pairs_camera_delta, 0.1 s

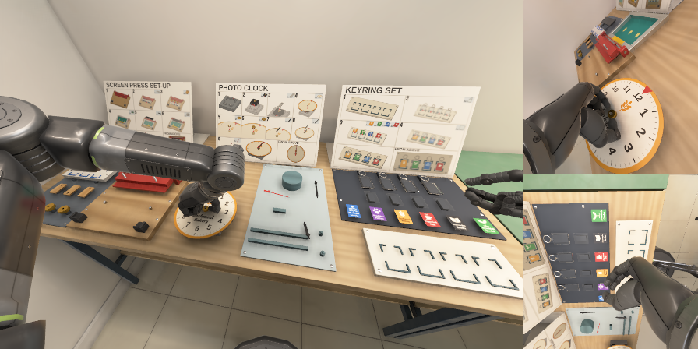R 451 28 369, -55 -6 84, 35 89 30, 10, tips 15 35 124, 23 59 125, 6 59 125, -10 41 66, -22 39 60. L -165 104 509, 0 74 68, 97 16 -19, 12, tips 17 -27 106, 17 -67 108, 7 -43 74, -10 -40 66, -21 -39 60. Base. Head 10 32. Camera 1257, -3 -74 -67

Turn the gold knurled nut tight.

R: position x=+0 y=+0 z=+0 grip=-1 thumb thumb_x=+0 thumb_y=+0 thumb_z=+0 index index_x=+0 index_y=+0 index_z=+0 middle middle_x=+0 middle_y=+0 middle_z=+0 ring ring_x=+0 ring_y=+0 ring_z=+0 little little_x=+0 little_y=+0 little_z=+0 | L: position x=+0 y=+0 z=+0 rotation rx=+0.0 ry=+0.1 rz=+0.1 grip=-4 thumb thumb_x=+0 thumb_y=-5 thumb_z=+0 index index_x=+0 index_y=+5 index_z=+0 middle middle_x=+0 middle_y=+0 middle_z=+0 ring ring_x=+0 ring_y=+0 ring_z=+0 little little_x=+0 little_y=+0 little_z=-1 | base forward=+0 left=+0 turn_left=+0.0 | head pan=-0.1 tilt=+0.0
